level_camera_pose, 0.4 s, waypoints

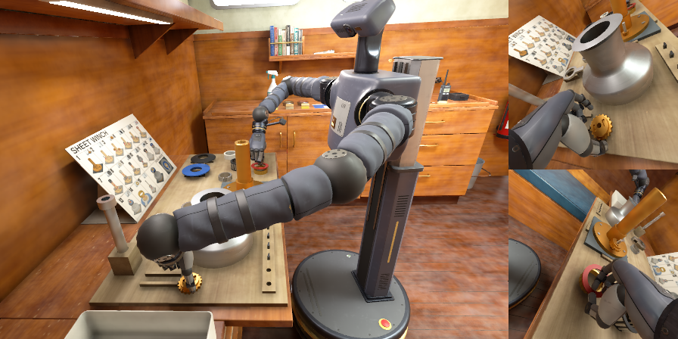R 8 477 1049, 0 100 0, -21 0 -98, 1, tips 18 34 107, 19 55 108, 6 45 63, -10 43 56, -22 42 51. L -171 461 437, 8 100 3, 40 0 -92, 45, tips 15 -5 124, 15 -88 125, 6 -44 74, -10 -40 66, -21 -39 60. Base. Camera 510, -2 43 90, 100 4 0
R502619512500600500479500402001t500500500i500500500m500500500r500500500l500500500 L457615359508600503540500408045t500500500i500500500m500500500r500500500l500500500 B500500500

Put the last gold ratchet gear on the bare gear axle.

R502621512501600499479499402000t500505498i501495497 L457619359507600503541500409032t500491500i500510500l500500499
